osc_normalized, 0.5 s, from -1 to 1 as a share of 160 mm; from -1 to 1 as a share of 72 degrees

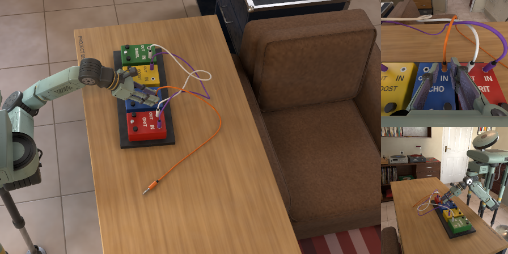R 671 242 96, 80 -6 -60, -8 -100 0, 26. Base. Camera 468 -905 1540, 17 56 -81, 97 -21 6

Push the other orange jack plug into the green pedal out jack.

[-0.100, -0.009, 0.088, -0.032, 0.053, 0.014, 0.54, 0.000, 0.000, 0.000]
